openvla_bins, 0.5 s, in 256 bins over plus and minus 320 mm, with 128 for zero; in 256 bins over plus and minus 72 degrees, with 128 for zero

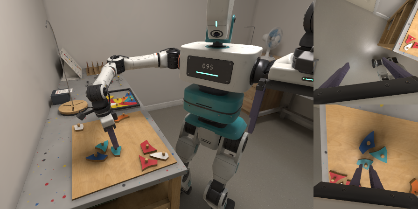R -191 175 789, 15 85 51, -44 -41 80, 26. L 300 79 409, 2 89 46, -78 -28 57, 128. Base. Camera 573, -2 -89 -46

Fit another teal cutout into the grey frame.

128 134 131 128 128 128 0 128 128 128 128 128 128 255 128 128 128
